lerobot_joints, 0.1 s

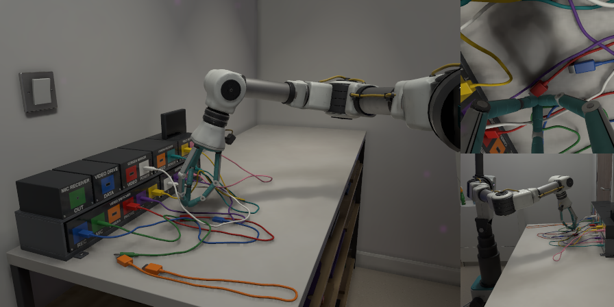R joints 87 57 -73 100 -99 80 90, 623 -202 51, 30 17 -94, -66 75 -8, 0, tips 0 -4 200, 5 4 200, -5 4 200. Torso joints 246. Base. Camera 199 548 393, 37 -89 -25, -93 -38 -1
{"j1.pos": 87.3, "j2.pos": 56.8, "j3.pos": -72.9, "j4.pos": 100.0, "j5.pos": -98.9, "j6.pos": 79.8, "j7.pos": 89.8, "grip.pos": 0, "thumb_x.pos": 0.0, "thumb_y.pos": -4.5, "thumb_z.pos": 199.7, "index_x.pos": 4.9, "index_y.pos": 3.6, "index_z.pos": 199.8, "middle_x.pos": -5.2, "middle_y.pos": 3.5, "middle_z.pos": 200.0, "t1.pos": 246.3, "forward.pos": 0.0, "left.pos": 0.0, "turn_left.pos": 0.0}

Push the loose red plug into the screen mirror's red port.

{"j1.pos": 85.2, "j2.pos": 57.0, "j3.pos": -73.5, "j4.pos": 100.1, "j5.pos": -100.3, "j6.pos": 77.5, "j7.pos": 89.7, "grip.pos": 0, "thumb_x.pos": 0.0, "thumb_y.pos": -1.5, "thumb_z.pos": 197.7, "index_x.pos": 0.9, "index_y.pos": 1.6, "index_z.pos": 197.8, "middle_x.pos": -1.2, "middle_y.pos": 1.5, "middle_z.pos": 198.0, "t1.pos": 246.3, "forward.pos": 0.0, "left.pos": 0.0, "turn_left.pos": 0.0}
